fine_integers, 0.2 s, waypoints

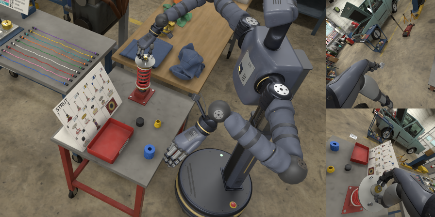R 537 -356 317, -1 0 -100, 83 55 -1, 28, tips 15 25 124, 24 69 125, 6 68 125, -10 40 66, -22 39 59. L 470 430 551, 0 0 -100, -91 -42 0, 96, tips 15 12 123, 21 -106 124, 4 -106 125, -13 -107 122, -28 -104 102. Base. Camera 694 1038 1512, -14 -64 -76, -99 8 11
53719,-35613,31721,-14816,-27622,72,2808,1494,2534,12435,2416,6862,12491,611,6822,12506,-972,4013,6578,-2151,3897,5908,46983,42960,55122,26484,-16843,22,9600,1511,1198,12309,2106,-10568,12423,400,-10622,12529,-1252,-10688,12155,-2813,-10440,10220,0,0,0

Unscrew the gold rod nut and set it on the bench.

53768,-35491,31873,-23959,-20253,115,2869,1506,2529,12437,2418,6855,12489,612,6803,12499,-985,3992,6501,-2130,3851,5857,46949,42945,55037,26486,-16845,25,9600,1511,1198,12309,2106,-10568,12423,400,-10622,12529,-1252,-10687,12155,-2813,-10440,10220,19,1,5
